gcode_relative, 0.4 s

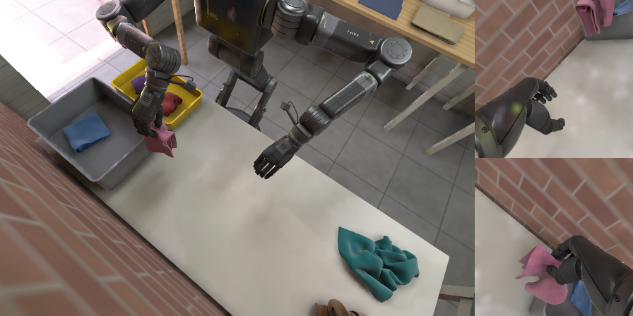R 523 85 250, 12 2 -99, 99 10 12, 6, tips 17 38 123, 21 59 125, 4 59 125, -13 54 122, -27 55 109. L 365 422 172, 19 -6 -98, -94 29 -20, 50, tips 15 -15 124, 21 -79 125, 4 -80 126, -13 -79 121, -27 -82 109. Base. Camera 706 493 892, -38 -20 -90, -60 80 7

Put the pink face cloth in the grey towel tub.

T1 G91 G1 X21.0 Y-69.3 Z2.1 A-0.5 B4.2 C0.0 S0.0
T1 M100 (thumb) 0.1 1.3 -0.4
T1 M100 (index) 0.1 -1.1 -0.1
T1 M100 (ring) -0.2 -0.9 0.8
T1 M100 (little) 0.0 -0.9 0.0
T2 G91 G1 X0.0 Y0.0 Z0.0 A0.0 B0.0 C0.0 S49.8
